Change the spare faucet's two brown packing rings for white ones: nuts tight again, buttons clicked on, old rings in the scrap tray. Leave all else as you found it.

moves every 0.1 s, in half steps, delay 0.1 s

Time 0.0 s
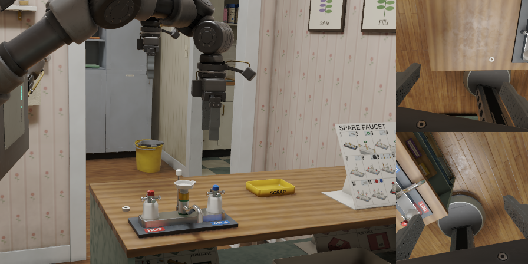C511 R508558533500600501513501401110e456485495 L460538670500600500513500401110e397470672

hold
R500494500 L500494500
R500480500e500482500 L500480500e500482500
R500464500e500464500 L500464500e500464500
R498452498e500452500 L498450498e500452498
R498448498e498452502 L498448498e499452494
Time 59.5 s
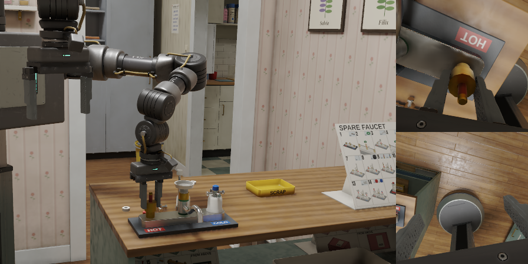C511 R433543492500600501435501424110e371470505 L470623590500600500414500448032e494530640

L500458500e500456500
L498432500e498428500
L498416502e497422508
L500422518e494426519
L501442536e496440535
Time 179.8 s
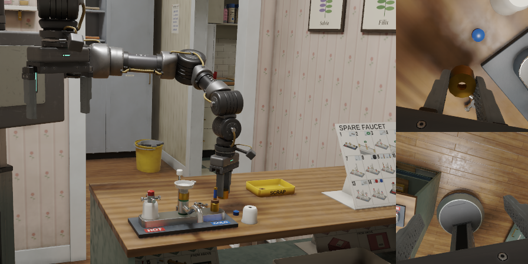C511 R433543492500600501435501424110e371470504 L524627636500600500447500415032e493530680

L501534508e501510494
L500518500e503504492
L500506498500500500514
hold
hold
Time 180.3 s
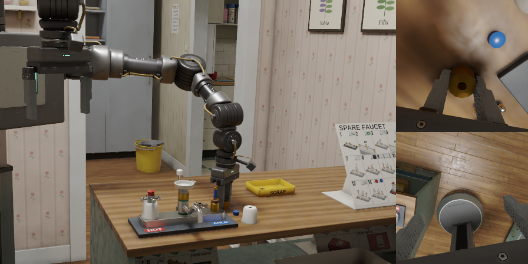C511 R433543492500600501435501424110e371470505 L525637640500600500447500415037e493533679

hold
hold
hold
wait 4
L498482500
L498458498500500500492
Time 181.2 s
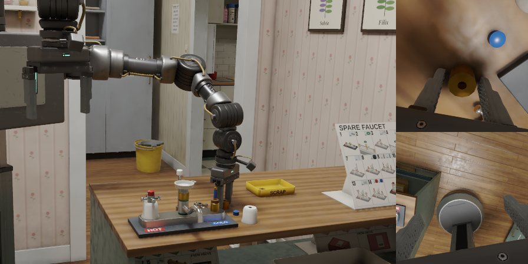C511 R433543492500600501435501424110e371470505 L525637640500600500447500415046e493533679

L496436484
L492424467
L485418449
L482418440e506456471
L482426438
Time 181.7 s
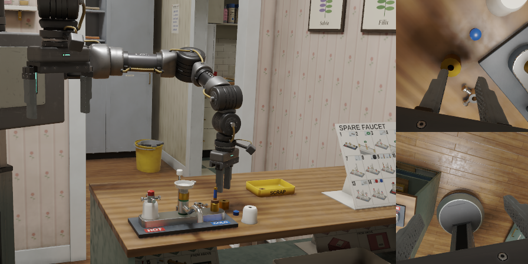C511 R433543492500600501435501424110e371470505 L523621634500600500447500415038e493526680

L484436436e506456455
L481462428e507464445
L478486420e508482434
L479504430e507498441
L485508449500500500500
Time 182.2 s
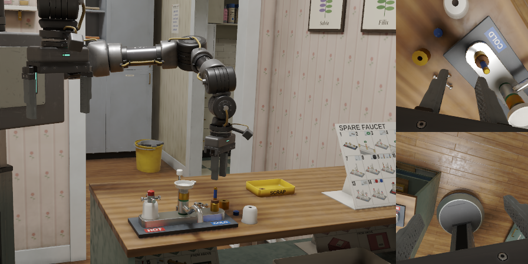C511 R433543492500600501435501424110e371470505 L518608615500600500447500415038e495517667

L493506475
hold
hold
hold
L500516498
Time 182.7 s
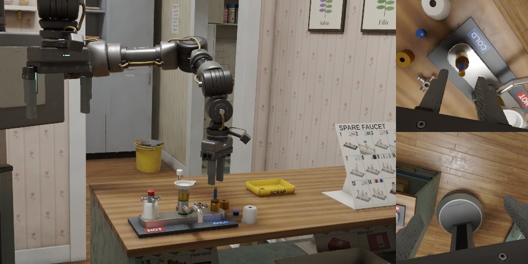C511 R433543492500600501435501424110e371470505 L516609609500600500447500415038e495517661

L500536498
L500552500
L502558502
L500552502
L500536500
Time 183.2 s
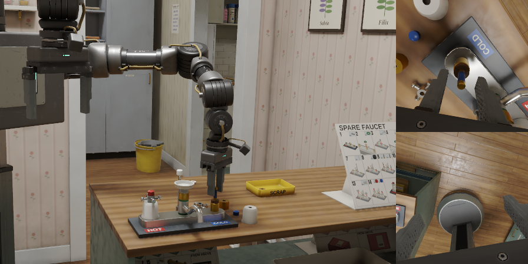C511 R433543492500600501435501424110e371470505 L516617608500600500447500415038e496523659

L500518500
L500506500
hold
hold
L500500500500500500479
hold
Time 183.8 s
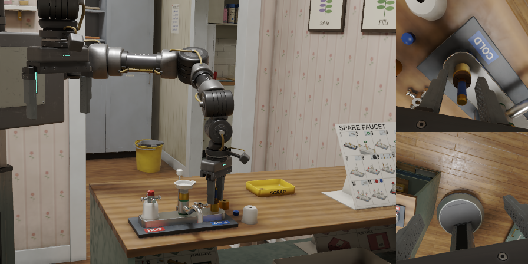C511 R433543492500600501435501424110e371470505 L516624609500600500447500415038e496526658

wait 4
L500500500500500500492
hold
hold
L498480500
L498456500
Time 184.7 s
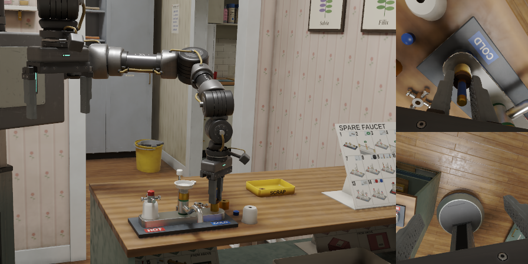C511 R433543492500600501435501424110e371470505 L516624609500600500447500415023e496526658

L500430500e498454512
L501422504
L507436511498496496500
L517464526497492494500
L537486554497490492500
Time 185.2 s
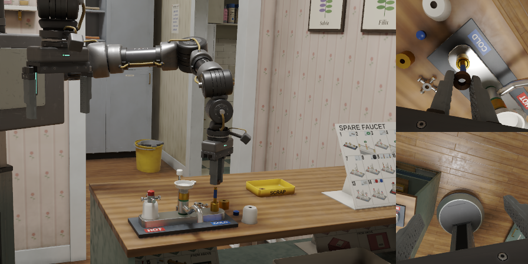C511 R433543492500600501435501424110e371470505 L517608609501600499448500415023e495517663

L556496576495490493500
L564502591495490491500e489504572
L562504593495492491500e487502568
L562504593497490490500
L562504591497490490500
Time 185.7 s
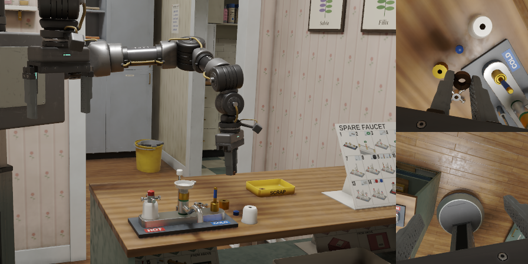C511 R433543492500600501435501424110e371470505 L529607626508600496455500411023e493517679

L564506591497490490500
L564510593497490490500
L564512593497490490500
L564514593497490490500e489510528
L562516591499492490500e494510517
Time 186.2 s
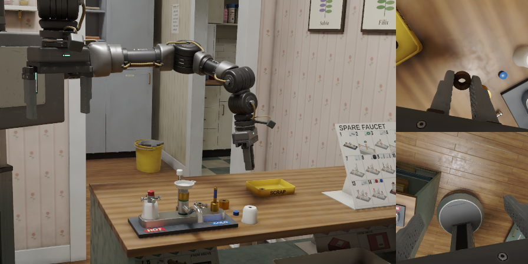C511 R433543492500600501435501424110e371470505 L548609653517598493464499407023e489521691

L562518589499492490500e499516510
L564526591497490490500e504524499
L562532589497490490500
L559536583498490488500
L554540576498490488500
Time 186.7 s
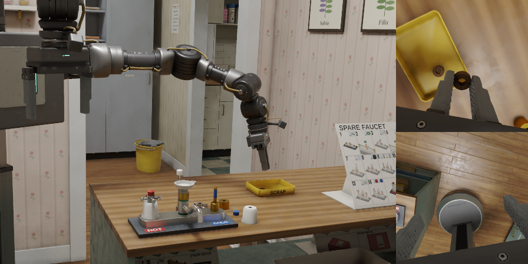C511 R433543492500600501435501424110e371470505 L564615677525596492472499404023e489526692

L542538557499490490500
L529528535499490490500
L514514514
hold
L500500498
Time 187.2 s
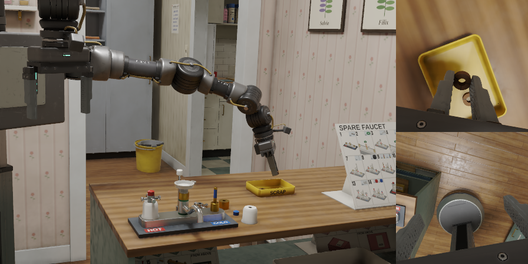C511 R433543492500600501435501424110e371470505 L574623691533594493479500402023e490537687

hold
hold
hold
hold
L500516500
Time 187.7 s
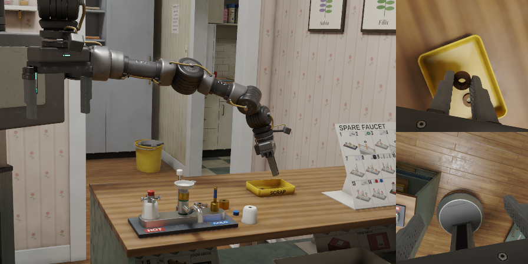C511 R433543492500600501435501424110e371470505 L574623691533594493479500402023e490537686

L500534500
L500550500
L500554500
L500546500e495544478
L500530500
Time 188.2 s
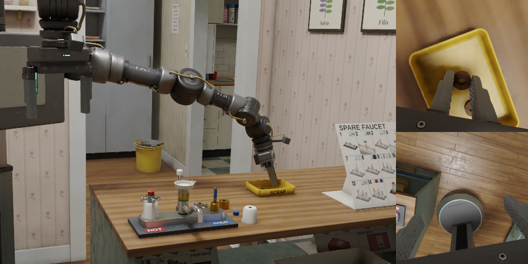C511 R433543492500600501435501424110e371470505 L574634691533594493479500402023e490546681

L500516500
L498508500500500500515
L500502500
hold
hold
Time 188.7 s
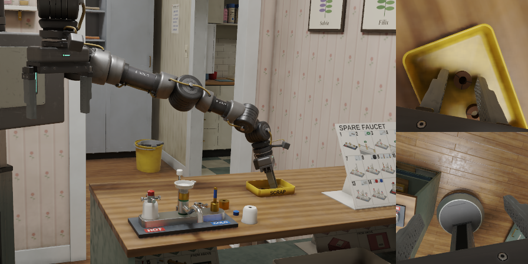C511 R433543492500600501435501424110e371470505 L574637691533594493479500402038e490551678

hold
hold
L498480500501500504500
L492462503501498508500
L469456506501498510500
L437460510502500512500
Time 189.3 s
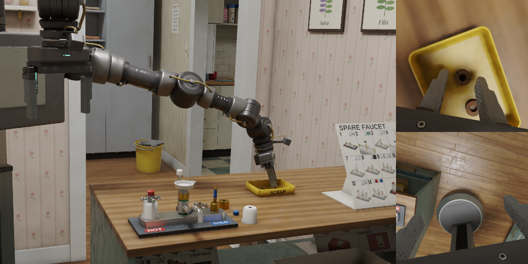C511 R433543492500600501435501424110e371470505 L573632691530595494480500402038e491548678

L411460513502502514500
L395466517504502514500
L387474518504502512500
L385484519502500512500
L383494519502500514500
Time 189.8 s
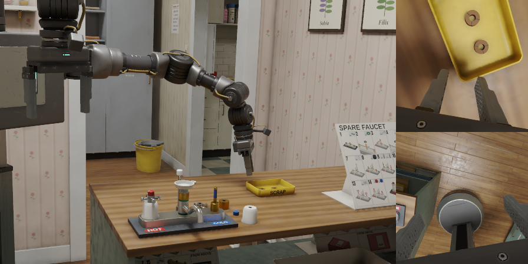C511 R433543492500600501435501424110e371470505 L548624695520598496479501402038e481531707

L385500519502500514500
L383506519502500514500
L385512519502500514500
L389522518502500514500
L395528517502500514500
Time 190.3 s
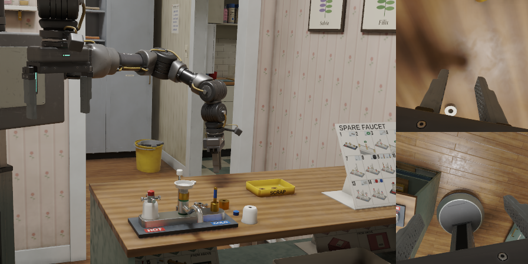C511 R433543492500600501435501424110e371470505 L518625700509600499479501402038e466529726

L417528515502500514500
L443524509502498512500
L470516504501498508500
L490506501
hold
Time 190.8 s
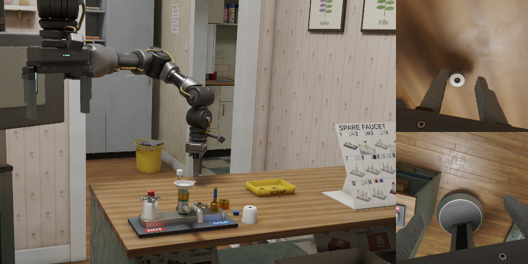C511 R433543492500600501435501424110e371470505 L503631703501600500480500402038e459529731

hold
L487516506
L475530511e489508505
L477536511
L490532503
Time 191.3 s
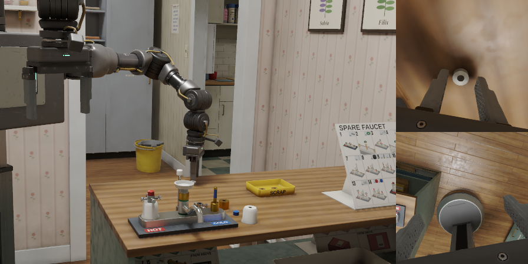C511 R433543492500600501435501424110e371470505 L499635704500600500480500402038e459530732

L496522501
hold
hold
L498500500500500500480
hold
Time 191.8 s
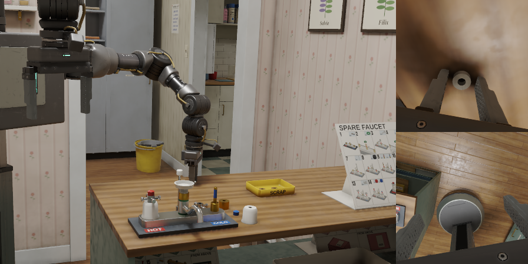C511 R433543492500600501435501424110e371470505 L499639705500600500480500402038e459530731

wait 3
L500500500
L500500500500500500492
hold
hold
L504494481500502500500
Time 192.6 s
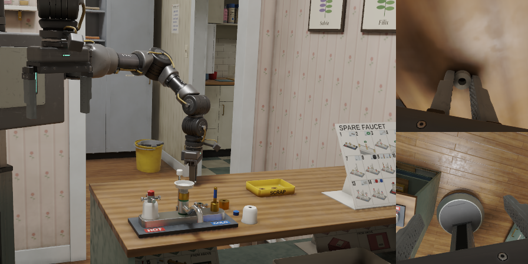C511 R433543492500600501435501424110e371470505 L499639705500600500480500402022e460530731

L507484459
L513474430
L517468409500502500500
L517464399
L519462395
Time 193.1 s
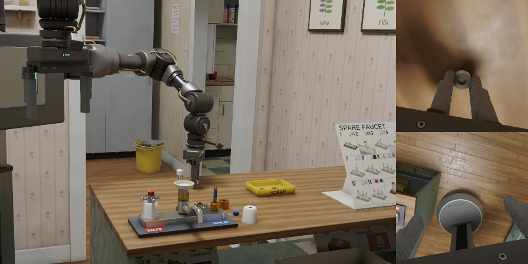C511 R433543492500600501435501424110e371470505 L501634692500600500479500402022e465530727

L519462397
L517462399500502502500e556488436
L519462397e555484428
L519462397500502500500e553482427
L519462397
